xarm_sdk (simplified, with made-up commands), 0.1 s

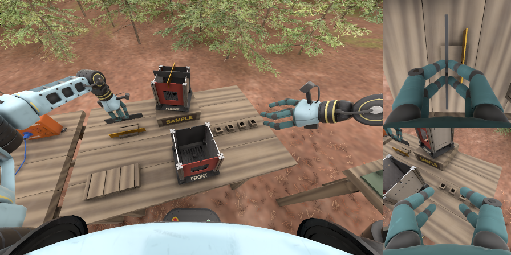R 445 -280 256, 54 54 -64, 71 -71 0, 46, tips 19 -31 131, 19 31 131, -19 31 131, -19 -30 131. L 565 358 100, 3 -10 -99, -97 -25 -1, 0, tips 18 6 130, 19 -8 131, -19 -7 131, -19 7 131. Base. Camera 128 1 596, 60 0 -80, 1 -100 0
right.set_servo_cartesian([445.2, -279.8, 255.8, 179.8, -49.9, 45.2])
right.set_gripper_position(349)
right.move_thumb(18.6, -31.0, 130.7)
right.move_index(18.6, 31.0, 130.9)
right.move_middle(-18.6, 31.0, 130.7)
right.move_ring(-18.6, -30.3, 130.7)
left.set_servo_cartesian([565.1, 357.9, 100.1, -179.7, -6.2, -75.4])
left.set_gripper_position(0)
left.move_thumb(18.5, 6.4, 130.3)
left.move_index(18.6, -7.8, 130.5)
left.move_middle(-18.6, -7.3, 130.8)
left.move_ring(-18.6, 7.1, 130.5)
base.move(0.0, 0.0, 0.0)

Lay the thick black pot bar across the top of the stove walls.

right.set_servo_cartesian([445.4, -280.0, 255.7, 179.8, -49.9, 45.2])
right.set_gripper_position(352)
right.move_thumb(18.6, -32.0, 130.5)
right.move_index(18.6, 31.0, 130.5)
right.move_middle(-18.6, 30.6, 130.6)
right.move_ring(-18.6, -30.3, 130.5)
left.set_servo_cartesian([546.4, 322.7, 157.5, -180.0, -6.2, -75.3])
left.move_thumb(18.5, -19.6, 112.9)
left.move_index(18.6, 28.6, 102.7)
left.move_middle(-18.6, 29.0, 102.3)
left.move_ring(-18.6, -29.1, 102.1)
